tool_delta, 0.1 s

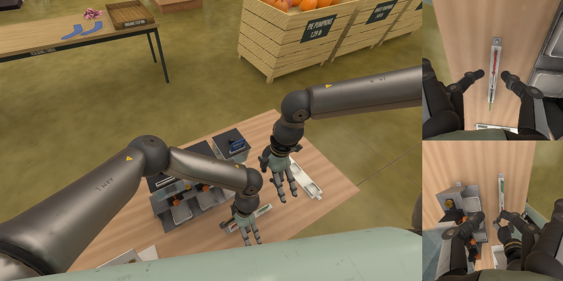R 210 590 283, 3 100 -7, 45 -7 -89, 28, tips 0 -24 144, 23 102 129, 0 21 146, -23 101 131. L 115 772 161, 3 100 -6, -46 7 89, 30, tips 0 25 145, 23 -103 129, 0 -23 147, -23 -98 133. Base. Camera 863, 0 80 60, 100 0 0

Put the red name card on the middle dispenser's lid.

R500500500500500500501t500500500i500499500m500500500r500503498 L503502514501499500493t500496500i500500501m500505500r500496496 B500500500
